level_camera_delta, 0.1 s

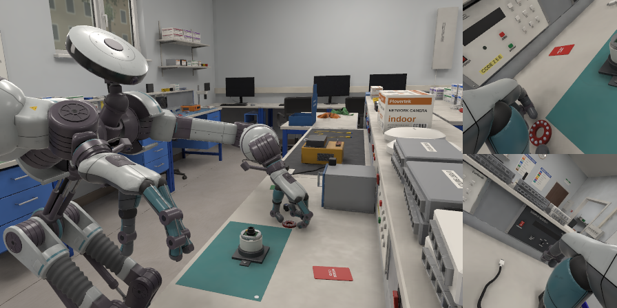R -135 264 507, 21 95 -24, 77 -31 -56, 119, tips 21 -14 152, 30 130 154, 6 130 154. L 172 455 993, 0 100 -1, -73 1 69, 32, tips 23 -22 136, 24 -94 138, 9 -55 93. Base. Camera 458, -1 22 97, 100 2 0

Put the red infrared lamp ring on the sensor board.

R501500500t500500500i500500500m500500500 L500504500500500500494t501496497i501505497m500500500
